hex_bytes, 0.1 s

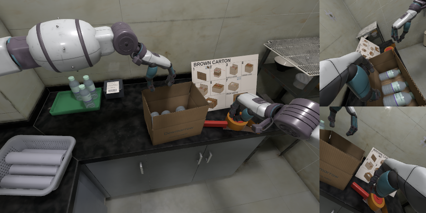R 318 494 424, -4 96 27, -16 -27 95, 0, tips 20 52 152, 31 65 155, 5 65 154. L 5 424 546, 5 100 -2, -88 4 -48, 62, tips 22 -17 153, 30 -99 154, 6 -99 154. Base. Head 20 46. Camera 701, 0 72 70, 100 0 0

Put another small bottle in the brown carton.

800800800800800800FFF80080080080080080080080080076D8857CE84B82A72D797800800800800800800800800800800800800800800
